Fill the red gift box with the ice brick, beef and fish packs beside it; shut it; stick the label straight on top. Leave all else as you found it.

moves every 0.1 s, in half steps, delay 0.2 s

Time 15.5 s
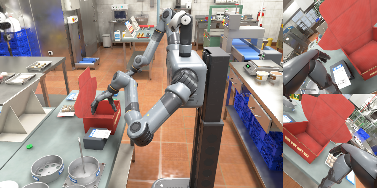C525 R466662618500600500400500502096t517487622i529606624m506607625r482607621e542545638 L441655527501600500600499498096t517513622i529394623m506393625r482393621e492638444

hold
Rt500499499i500502499
Rt500492497i501509496m500505498r500502499
Rt500485493i502517490m500514492r499509495
Rt500480488i502521486m500516489r498515490
Rt500484488i502513489m500515488r498517488
Ri501509490m500509492
Rt500496496m500508494r499508493
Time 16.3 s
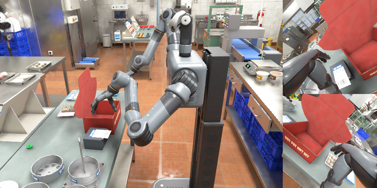C525 R466662618500600500400500502096t517473615i531621616m506619618r481615616e543545638 L441655527501600500600499498096t517513622i529394623m506393625r482393621e492638444

Rt500498498r499505495
Rt500500499i500500501m500501500r500501499
R497502507500504502500t500506504i499493506m500492506r501492507
R490508518498508502500t500509509i499488510m500487510r501489509
R479516539497516507500t500512509i498486510m500487509r501488509
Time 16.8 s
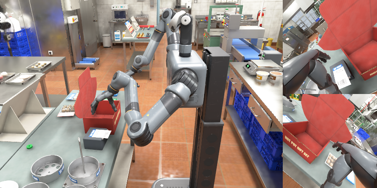C525 R466662618500600500400500502096t517463606i532630607m506631608r480629605e543545638 L441655527501600500600499498096t517513622i529394623m506393625r482393621e492638444

R466524561495526511500t500513507i498487508m500488508r501489508
R457532579494532513500t500511505i499494504m500495504r500495503
R450538592494538515500t500507503i500496503m500496503r500495503e485564553
R447542596494542517500e488572554
R447540596494542517500t500493497i500498501r500498501
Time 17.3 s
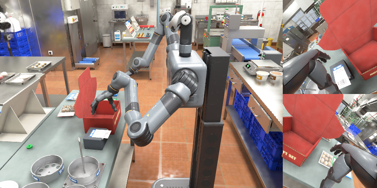C525 R459667631492600498402493521096t517480618i530612620m506613621r481613618e541554647 L441655527501600500600499498096t517513622i529394623m506393625r482393621e492638444

R447536594494544515500t500499500i500494502m500496501
R448528590495546511500t500497498i500499500m500499500
R450520592499550504500e541650549
R454516589497556496500t500500499e521652531
R453512579495558491500t500505502i500499500e479628511
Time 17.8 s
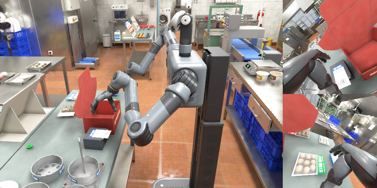C525 R444677656478598497420484558096t517480619i529608622m506610623r482611619e542579662 L441655527501600500600499498096t517513622i529394623m506393625r482393621e492638444

R450510574496558486500t500513505i500495502m500497501
R450506576496560484500t500502501i500502499m500501500
R450504578494560485500t500503501i500499501m500499500
R452502574496558486500t500496499i500503499m500502500
R459502566496552486500m500501500
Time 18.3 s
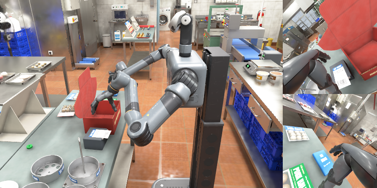C525 R432681680488599502461493592096t517487621i529607622m506609623r482611619e536612664 L441655527501600500600499498096t517513622i529394623m506393625r482393621e492638445

R467500551498540488500t500497499
R477498534499526494500
R486496518502514498500
R495496509502506500500
hold
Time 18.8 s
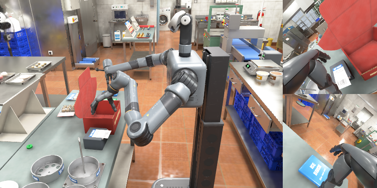C525 R423683696500600499502501600096t517484620i529610621m506611623r482611619e513624654 L441655527501600500600499498096t517513622i529394623m506393625r482393621e492638444

hold
hold
R500512500
R500528500
R500550500
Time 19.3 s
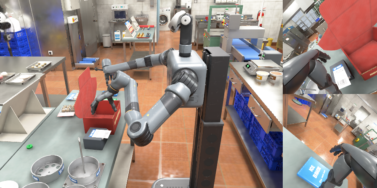C525 R422682697500600500505500600096t517483620i529610621m506611623r482611619e511624653 L441655527501600500600499498096t517513622i529394623m506393625r482393621e492638444

R500566500
R500572500
R500568500
R500554498
R500540498
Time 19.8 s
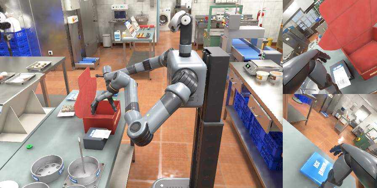C525 R423698697500600500505500600096t517483620i529610621m506611623r482611619e508630649 L441655528501600500600499498096t517513622i529394623m506393625r482393621e492638445

R500526500
R500516500
R500506500
hold
hold
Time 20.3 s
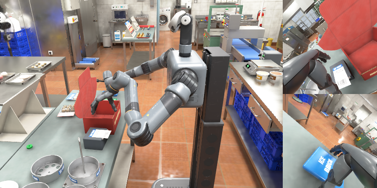C525 R423707697500600500505500600096t517483620i529610621m506611623r482611619e505634644 L441655527501600500600499498096t517513622i529394623m506393625r482393621e492638445

Rt500502502i500497502m500496502r500498501
R500500500t500504503i499495503m500494502r500496502
Rt500505502i499494502m500494501
Rt500506502i499495502m500495500r500496501
Rt500503501i500498501m500495500r500496501
Ri499494501m500494500r501494500
